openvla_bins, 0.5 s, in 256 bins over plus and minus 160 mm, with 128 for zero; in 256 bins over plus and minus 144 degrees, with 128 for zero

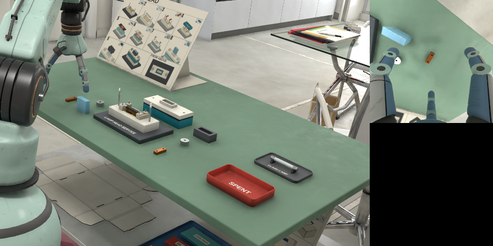R -353 -134 1676, -10 91 40, -71 -35 61, 142, tips 0 -79 148, 69 40 147, -69 40 147. Base. Camera 629, 10 -91 -40

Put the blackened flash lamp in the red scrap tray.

156 124 106 127 140 133 220 128 139 128 119 123 128 137 123 128 128 128 128
